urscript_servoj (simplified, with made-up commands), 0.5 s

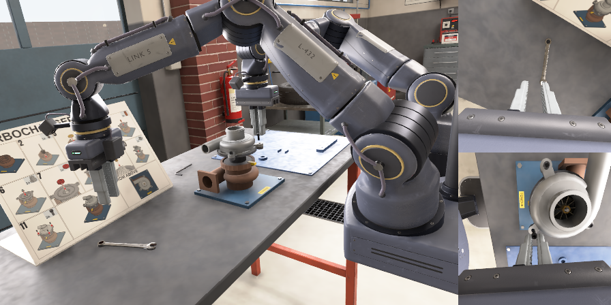R joints -4 54 57 85 126 -86 -24, 436 46 158, 0 0 -100, 100 9 0, 8. L joints -5 45 -63 65 26 75 -21, 509 480 138, 0 -1 -100, 43 -90 1, 22. Torso joints 516. Base. Camera -55 775 394, 61 -73 -32, -78 -61 -10
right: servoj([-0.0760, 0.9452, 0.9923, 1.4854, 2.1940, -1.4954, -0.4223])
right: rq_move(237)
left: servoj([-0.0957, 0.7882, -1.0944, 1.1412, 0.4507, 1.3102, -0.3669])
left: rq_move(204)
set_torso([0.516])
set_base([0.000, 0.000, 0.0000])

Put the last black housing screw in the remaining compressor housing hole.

right: servoj([-0.0703, 0.9496, 0.9877, 1.5043, 2.1878, -1.4787, -0.4133])
right: rq_move(254)
